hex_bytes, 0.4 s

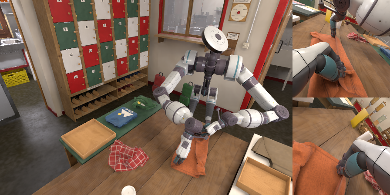R 218 866 689, -18 98 11, -51 1 -86, 0, tips 20 48 154, 30 59 154, 6 63 155. L 408 860 956, -66 64 40, 51 -1 86, 0, tips 21 -47 154, 31 -63 155, 7 -63 153. Base. Camera 902, 1 51 86, 100 -2 0

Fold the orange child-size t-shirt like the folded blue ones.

816805808800800800FFF7FB7D780B80182780E7FD81B8047E17FC7E5800800800FFF7F38398268057C781F7FE7DE80F800800800
